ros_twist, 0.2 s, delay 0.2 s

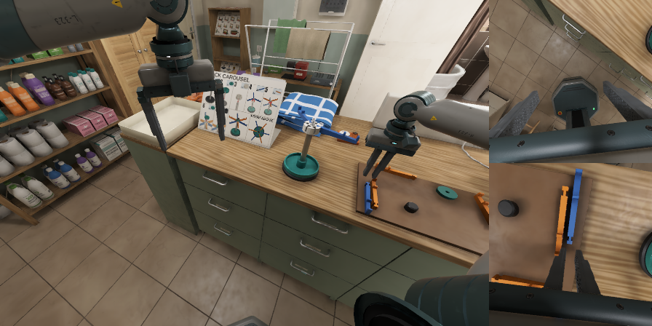R 446 -608 62, -1 0 -100, 68 73 -1, 18. L 522 -17 285, 0 0 -100, 0 -100 0, 128. Base. Camera 135 -28 541, 71 -22 -67, -30 -96 0

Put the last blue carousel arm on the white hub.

right_twist: {linear: {x: 0.007, y: -0.004, z: -0.069}, angular: {x: -0.01, y: -0.04, z: 0.10}}
right_gripper: {position: 0.018}
left_twist: {linear: {x: 0.000, y: 0.000, z: 0.000}, angular: {x: 0.00, y: 0.00, z: 0.00}}
left_gripper: {position: 0.128}
cmd_vel: {linear: {x: 0.000, y: 0.000}, angular: {z: 0.00}}
